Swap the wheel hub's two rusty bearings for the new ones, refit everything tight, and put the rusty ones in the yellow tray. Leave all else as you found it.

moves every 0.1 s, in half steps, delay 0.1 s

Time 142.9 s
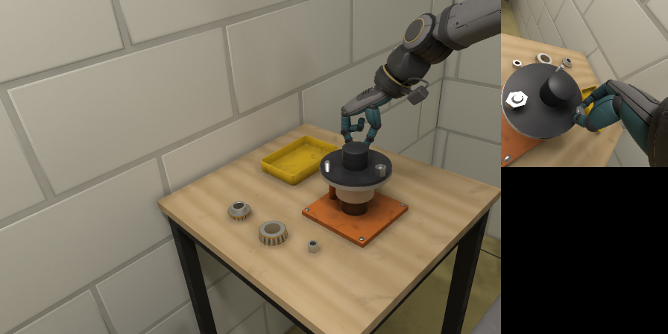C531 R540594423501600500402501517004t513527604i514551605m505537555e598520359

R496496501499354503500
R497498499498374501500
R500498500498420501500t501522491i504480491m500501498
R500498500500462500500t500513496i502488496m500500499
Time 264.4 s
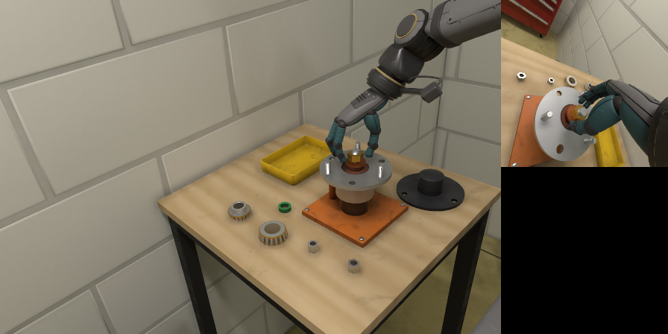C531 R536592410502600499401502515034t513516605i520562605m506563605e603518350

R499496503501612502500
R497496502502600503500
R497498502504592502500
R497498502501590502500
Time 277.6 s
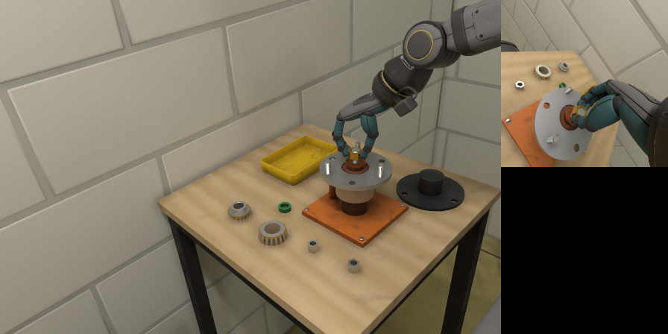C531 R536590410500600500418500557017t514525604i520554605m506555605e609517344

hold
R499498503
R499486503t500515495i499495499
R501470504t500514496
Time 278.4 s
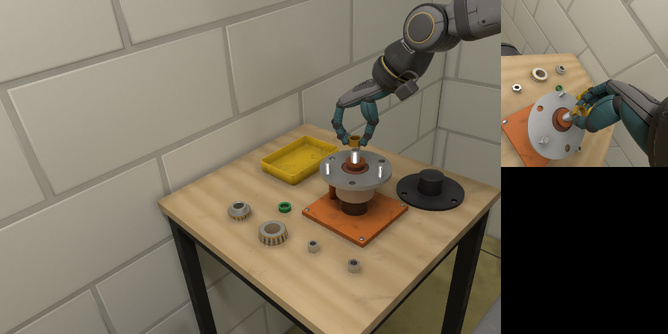C531 R536583414500600500416500555017t512525604i520554605m505556605e609517345

R508534613500488500500
R510566619500488500500t500509498i500497500
R510596611500490500500t500511497m500494498
R509614600501490502500t500512496i499496499m500493497
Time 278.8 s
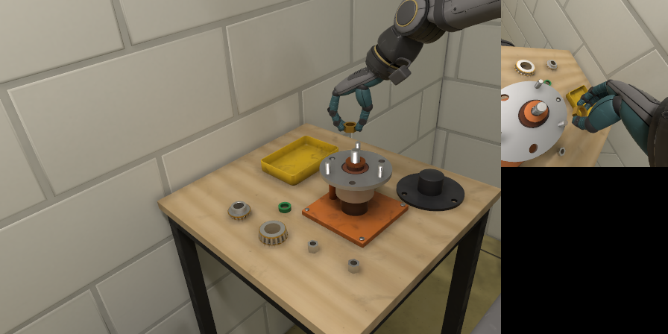C531 R537589430500600499413501550018t512525604i520555605m505556605e596520357

R507628579503492501500
R507632560503492501500t500513496i499494498m500491497e446546582
R504620538
R503602522500496500500
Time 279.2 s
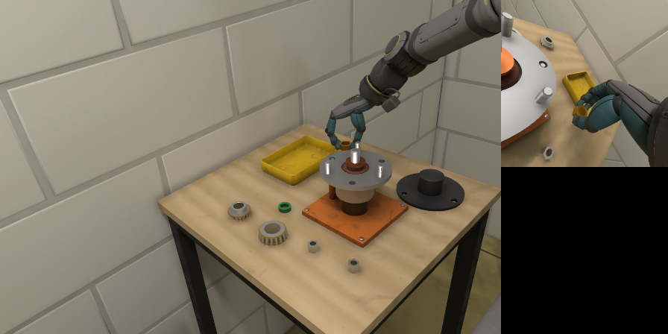C531 R538610443500600500411500545017t512525604i520554605m505556605e586527371

R501572509
R502548503t501510498i499496500m500493498
R500524500t500503499i500499500m500498499
Rt500499500i500501500m500501500
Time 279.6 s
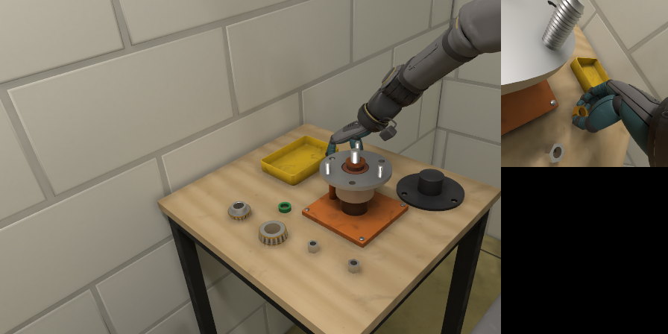C531 R539622445500600500410500544018t512525604i520554605m505556605e584530376

Rm500502500
Rt500499500i500502500m500502500
Rt500498500i500503500m500503500
Rt500494500i500507500m500505500
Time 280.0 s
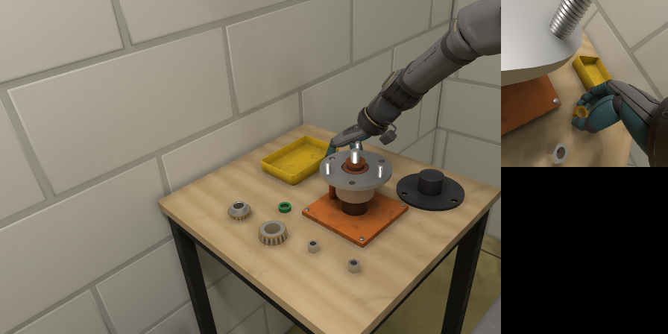C531 R538622445500600500410500544022t512523604i520556605m505558605e584530376

Rt501493500i500508500m500505500
Rt501495500i500506500
Ri500502500m500503500
R501484502
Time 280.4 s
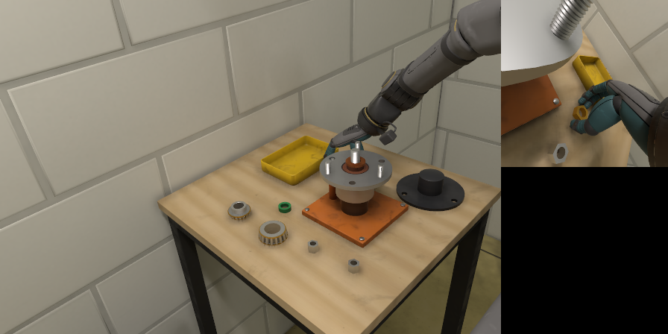C531 R538622445500600500410500544033t512517604i520563605m505563605e584530376

R500464500t500498500i500501500m500503500
R501432494t500494500i500505500m500505500
R499404484
R498384465500502500500
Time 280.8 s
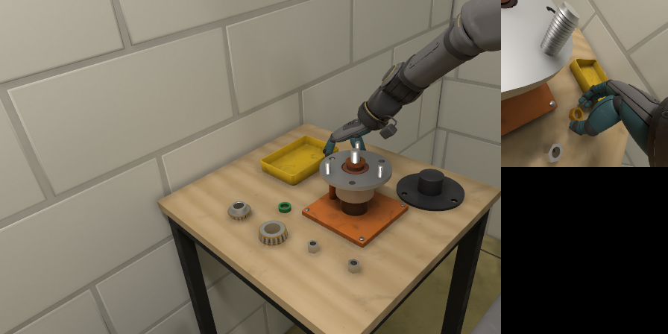C531 R538616445500600500410500544039t512514604i521565605m505567605e586527372

R495374446500506500500m500501500
R495376424500510500500
R494382408500512500500
R493398396500514500500
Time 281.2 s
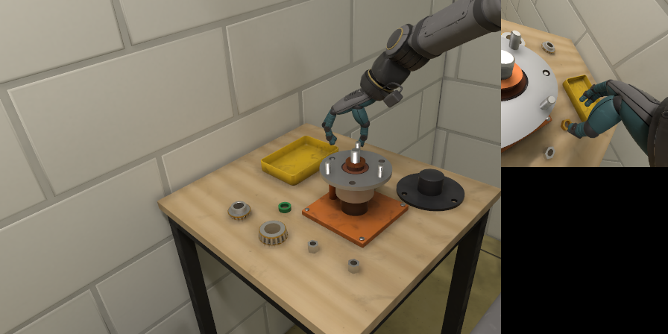C531 R538593433500600500412500548044t512511604i521567605m505568605e595520358

R492414390500516500500
R490442396497518499500
R492470409497518499500
R496500436497516499500
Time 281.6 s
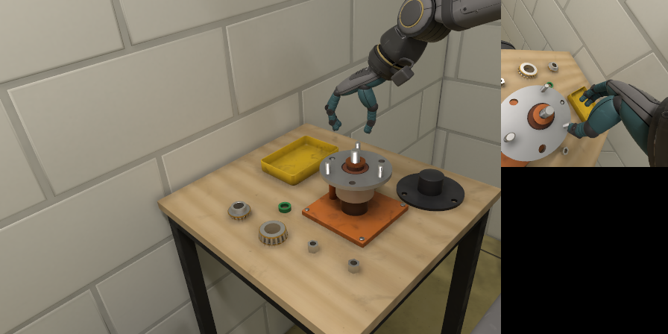C531 R536582416500600500417500556044t512511604i521567605m505568605e609517346

R496520462500512500500
R499524484
hold
R500506500
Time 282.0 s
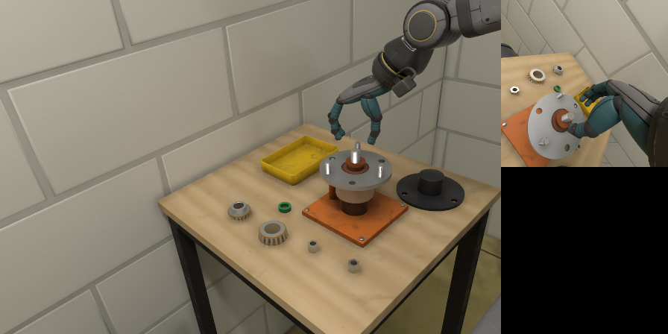C531 R536585411500600500420500560044t512511604i521567605m505568605e611517343

hold
hold
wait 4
R501520502
R501540502
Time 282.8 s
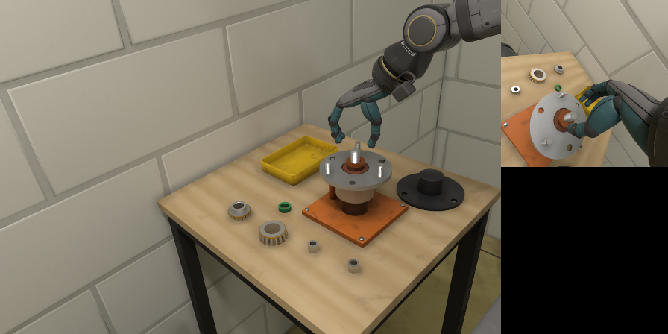C531 R536586411500600500420500560044t512511604i521567605m505568605e611517343

R500558500
R500558500t500503500i499497500m500498500
R500542500t500509500i499492500m500492500
Rt500512500i500488500m500488500
